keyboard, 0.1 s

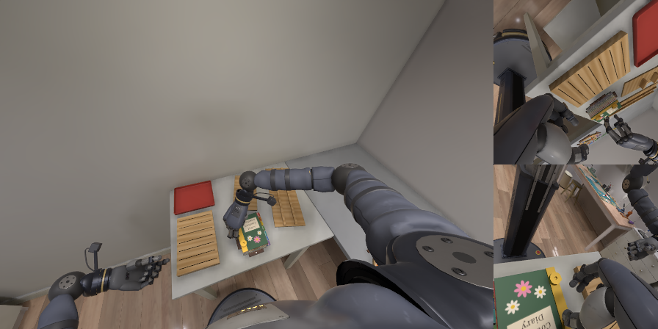R -31 671 260, 0 100 0, -50 0 -86, 36, tips 15 21 124, 24 72 125, 6 72 125, -10 41 66, -21 39 60. L -284 619 137, 93 -17 31, -16 -99 -6, 19, tips 15 -23 124, 15 -71 125, 7 -43 74, -10 -40 66, -21 -39 59. Base. Camera 771, 0 74 68, 100 0 0

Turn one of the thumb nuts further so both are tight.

R> d1 s5 q9 L> x1
